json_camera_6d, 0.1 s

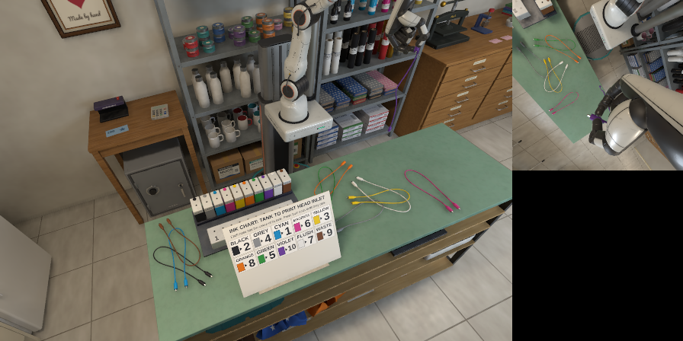R 582 -439 1028, 66 74 11, -31 13 94, 0, tips 23 52 155, 26 79 158, 9 65 88, -15 62 79, -31 60 71. Base. Camera 1960, -7 -68 -73
{"arm": {"position": [0.582, -0.439, 1.028], "rotation": [-0.682, 0.661, -0.312, -0.305, 0.130, 0.943], "gripper": 0.000, "thumb": [0.023, 0.052, 0.155], "index": [0.026, 0.079, 0.158], "middle": [0.009, 0.065, 0.088], "ring": [-0.015, 0.062, 0.079], "little": [-0.031, 0.060, 0.071]}, "base": [0.000, 0.000, 0.000]}

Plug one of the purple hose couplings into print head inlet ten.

{"arm": {"position": [0.582, -0.439, 1.028], "rotation": [-0.680, 0.663, -0.311, -0.305, 0.130, 0.943], "gripper": 0.000, "thumb": [0.026, 0.065, 0.148], "index": [0.029, 0.066, 0.150], "middle": [0.009, 0.064, 0.088], "ring": [-0.015, 0.062, 0.079], "little": [-0.031, 0.060, 0.072]}, "base": [0.000, -0.051, 0.001]}
